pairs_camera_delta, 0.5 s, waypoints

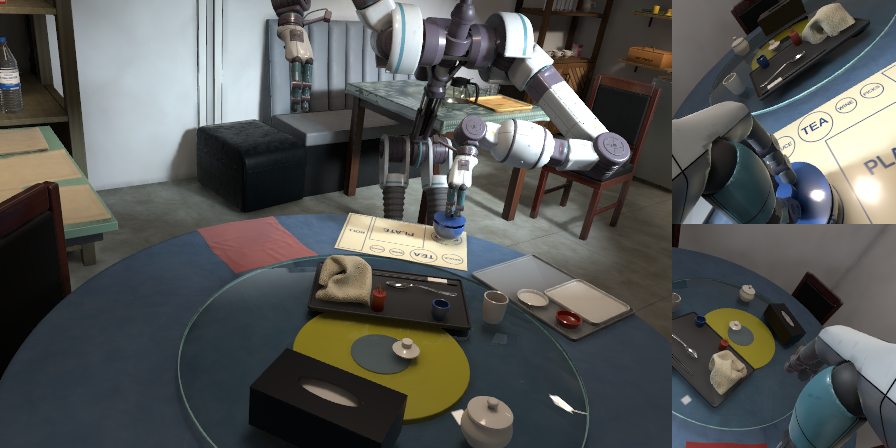R -95 -320 1463, -9 90 43, 16 44 -88, 119, tips 21 -14 152, 30 130 154, 6 130 155. L 352 -40 1778, -10 90 42, 13 -41 90, 13, tips 21 -35 153, 30 -70 155, 5 -67 154. Base. Camera 794, 9 -90 -43

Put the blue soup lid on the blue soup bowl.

R: position x=+0 y=+0 z=+1 | L: position x=-1 y=+9 z=+4 grip=-13 thumb thumb_x=+2 thumb_y=-18 thumb_z=-5 index index_x=-1 index_y=+12 index_z=-4 middle middle_x=+0 middle_y=+3 middle_z=-1 | base forward=+0 left=+0 turn_left=+0.0
